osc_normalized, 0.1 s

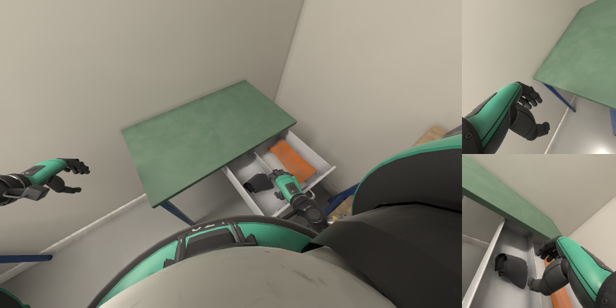R 254 -246 818, 35 0 -94, 94 3 35, 50, tips 15 15 124, 21 79 126, 4 80 125, -12 80 122, -27 81 109. L 386 401 950, 9 -1 -100, -98 18 -9, 44, tips 15 -17 124, 21 -76 125, 4 -77 125, -12 -77 122, -28 -79 109. Base. Head -14 56. Camera 77 -17 1415, 52 -14 -84, -25 -97 1

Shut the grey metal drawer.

[0.000, 0.000, 0.000, 0.000, 0.000, 0.000, -0.04, 0.000, 0.000, 0.000, 0.000, 0.000, 0.000, 0.000, 0.000, 0.000, 0.000, 0.000, 0.000, 0.000, 0.000, 0.000, 0.000, 0.000, 0.000, 0.000, 0.000, 0.000, 0.08, 0.000, 0.000, 0.000, 0.000, 0.000, 0.000, 0.000, 0.000, 0.000, 0.000, 0.000, 0.000, 0.000, 0.000, 0.000, -0.135, -0.054, 0.000, 0.000, 0.000]
